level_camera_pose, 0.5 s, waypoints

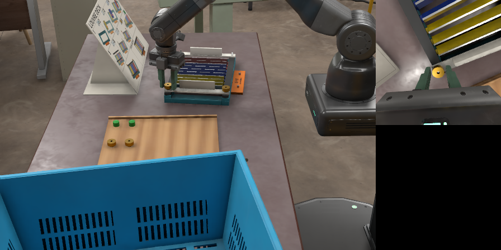R -87 892 1704, 0 100 0, 89 0 -45, 33. Base. Camera 951, -1 53 85, 100 2 0
R478723676500600500589500455033 B500500500

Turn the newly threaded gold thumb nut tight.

R478723676500600500583500555033
